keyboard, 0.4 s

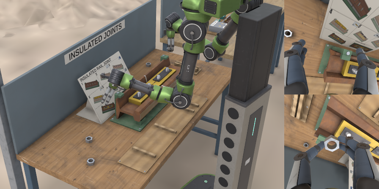R 185 1177 2418, -1 100 -3, 6 -3 -100, 31, tips 0 -24 145, 12 24 147, -12 24 146. L -180 1206 1910, -33 88 33, 31 -23 92, 126, tips 0 75 145, 12 -74 146, -12 -73 147. Base. Camera 1415, 0 54 84, 100 0 0

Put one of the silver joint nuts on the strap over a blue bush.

R> x15 B -4 42 -6.8
